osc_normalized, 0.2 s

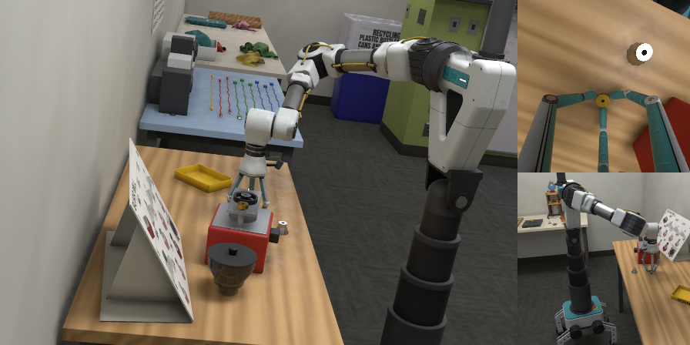R 458 -266 15, 0 0 -100, 32 95 0, 31, tips 0 -24 199, 18 10 199, -19 10 199. Base. Camera 923 1397 772, -26 -91 -33, -96 23 14

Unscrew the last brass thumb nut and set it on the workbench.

[0.001, 0.002, 0.017, 0.002, 0.002, -0.014, 0.58, 0.000, 0.006, -0.002, 0.000, 0.000, 0.000, 0.007, 0.000, 0.000, 0.000, 0.000, 0.000]
